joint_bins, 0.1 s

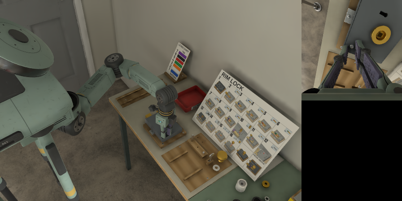R joints -26 95 77 119 79 99 160, 570 -228 67, -1 0 -100, 96 27 -1, 16. Torso joints 545. Base. Camera 21 -814 1106, 43 55 -72, 77 -63 -1

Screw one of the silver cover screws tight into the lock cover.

129 131 125 125 125 129 122 35 128 128 128 128
